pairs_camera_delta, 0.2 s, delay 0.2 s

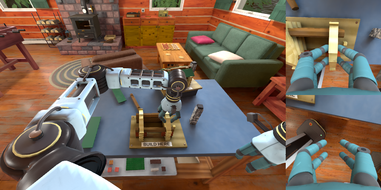R 330 199 347, 0 74 67, 98 -14 15, 31, tips 19 -24 131, 19 24 131, -19 24 131, -19 -24 131. L 122 112 565, -1 74 67, 100 -2 3, 15, tips 18 15 130, 19 -16 131, -19 -17 130, -19 14 131. Base. Head 40 42. Camera 572, 0 -74 -67

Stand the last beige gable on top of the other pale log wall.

R: position x=+0 y=+0 z=+0 grip=-1 index index_x=+0 index_y=+0 index_z=+0 middle middle_x=+0 middle_y=+0 middle_z=+0 ring ring_x=+0 ring_y=+0 ring_z=+0 | L: position x=+0 y=+0 z=+0 rotation rx=+0.0 ry=+0.1 rz=+0.0 grip=+7 thumb thumb_x=+0 thumb_y=+5 thumb_z=+0 index index_x=+0 index_y=-5 index_z=+0 middle middle_x=+0 middle_y=-5 middle_z=+0 ring ring_x=+0 ring_y=+5 ring_z=+0 | base forward=+0 left=+0 turn_left=+0.0 | head pan=-0.1 tilt=+0.0
